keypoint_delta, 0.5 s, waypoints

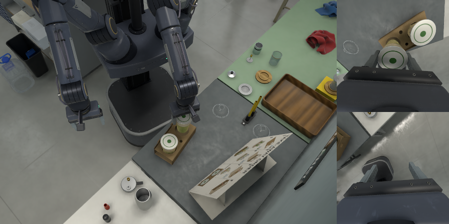R -294 1011 519, 0 100 0, -97 0 -26, 90. L 71 1085 585, 1 100 -1, -94 1 -34, 72. Base. Camera 1911, 1 87 49, 100 -1 0

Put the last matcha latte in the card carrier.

R500500500 L500561500505499503494499499 B500500500
